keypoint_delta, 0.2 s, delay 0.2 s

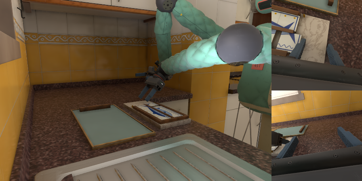R 41 150 1188, -85 1 -52, -52 -7 85, 110. L 45 234 959, -60 73 -32, -46 0 89, 60. Camera 1189, 0 20 98, 100 0 0

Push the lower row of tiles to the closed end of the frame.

R501499498501500500501499500 L505510489502500498497500505
